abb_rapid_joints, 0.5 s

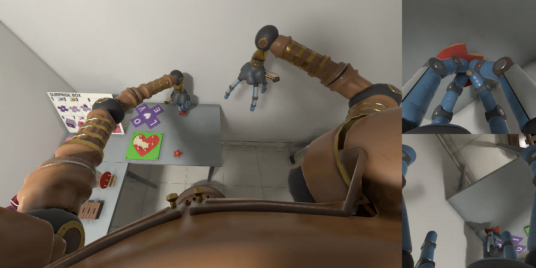R joints 67 79 -84 114 82 -99 -45, 611 -372 1129, 0 0 -100, 0 100 0, 195, tips 0 -110 179, 109 0 179, 0 109 179, -109 0 179. L joints 11 68 -91 58 71 -77 -56, 786 -5 875, 0 0 -100, 28 96 0, 7, tips 0 13 179, 13 0 179, 0 -14 179, -14 0 179. Torso joints 459. Base. Camera 103 -16 1686, 47 -9 -88, -19 -98 0
T_ROB_R: MoveAbsJ [67.3,78.7,-84.5,113.7,81.6,-99.4,-44.9], vmax, fine, tool0;
T_ROB_R: g_MoveTo 195.4;
T_ROB_R: Set_thumb [0.0,-109.6,178.9];
T_ROB_R: Set_index [109.4,0.0,179.0];
T_ROB_R: Set_middle [0.0,109.4,179.0];
T_ROB_R: Set_ring [-109.4,0.0,179.0];
T_ROB_L: MoveAbsJ [10.8,67.6,-91.5,58.4,71.2,-77.1,-56.3], vmax, fine, tool0;
T_ROB_L: g_MoveTo 7.5;
T_ROB_L: Set_thumb [0.0,13.4,178.7];
T_ROB_L: Set_index [13.5,0.5,179.0];
T_ROB_L: Set_middle [0.3,-13.7,178.9];
T_ROB_L: Set_ring [-13.6,0.1,179.0];
Set_torso [459.4];
Set_base [0.0,0.0,0.0];

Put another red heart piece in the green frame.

T_ROB_R: MoveAbsJ [67.3,78.7,-84.5,113.8,81.6,-99.4,-44.8], vmax, fine, tool0;
T_ROB_L: MoveAbsJ [21.1,67.1,-93.6,71.0,69.3,-79.2,-43.7], vmax, fine, tool0;
T_ROB_L: g_MoveTo 0.0;
T_ROB_L: Set_thumb [0.0,8.1,175.9];
T_ROB_L: Set_index [5.3,0.4,174.4];
T_ROB_L: Set_middle [0.2,-5.5,174.3];
T_ROB_L: Set_ring [-5.2,0.2,174.3];
Set_base [0.1,0.1,0.0];
